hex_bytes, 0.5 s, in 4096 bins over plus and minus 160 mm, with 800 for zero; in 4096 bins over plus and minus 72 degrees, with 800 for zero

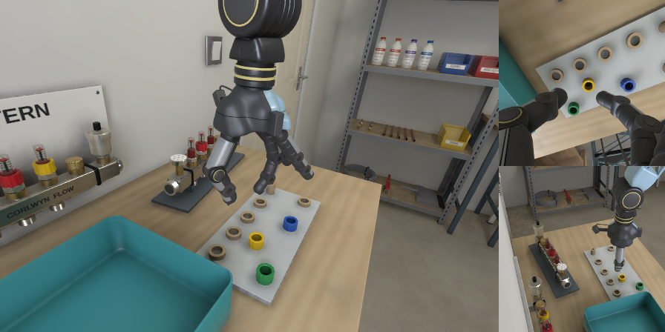R 11 246 400, 0 100 1, 82 0 58, 40, tips 0 -33 176, 30 125 157, 0 31 178, -30 123 158. Camera 378, 3 45 89, 100 -7 0

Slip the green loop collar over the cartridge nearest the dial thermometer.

3CE76DA4A800803A8ABC2800800800800800800800800800800800800
